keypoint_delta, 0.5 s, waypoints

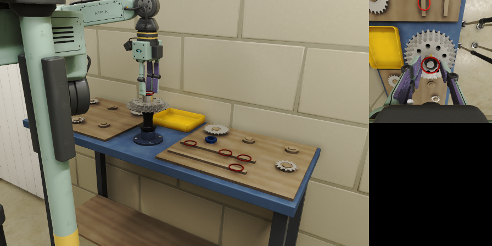R -109 244 968, 0 100 0, -50 0 -86, 40. Base. Camera 424, 1 35 94, 100 -3 0

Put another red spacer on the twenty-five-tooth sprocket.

R500524500498499496502499503
